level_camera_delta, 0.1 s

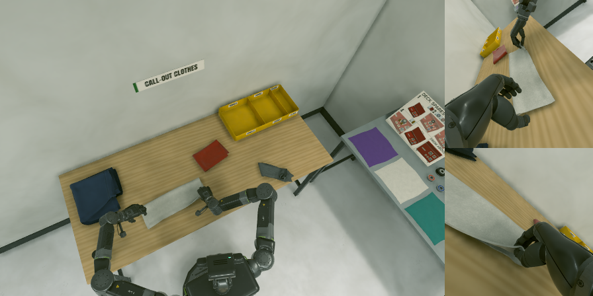R -69 1702 558, -13 97 23, -49 -26 83, 0, tips 15 46 122, 20 57 125, 3 55 124, -13 50 121, -27 52 109. L -420 1634 398, 7 100 5, -79 9 -61, 54, tips 15 -13 124, 21 -81 125, 4 -81 125, -12 -81 122, -28 -84 109. Base. Camera 1736, 3 88 47, 100 -4 0

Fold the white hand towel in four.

R495485510496500499500t506529482i500477490m501490495r500500500l500501500 L500500500500500500501t500500500i500501500m500500500r500501500l500500500 B500500500
